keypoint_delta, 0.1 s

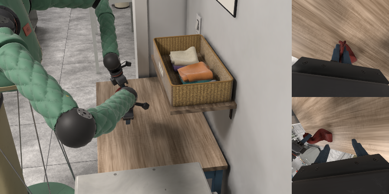R -122 961 1429, -8 82 57, 11 57 -81, 71. L -147 995 1709, 26 96 13, 45 0 -89, 8. Base. Camera 1871, -2 52 86, 100 3 0

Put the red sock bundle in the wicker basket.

R500500500 L497498495502498493513498488 B500500500
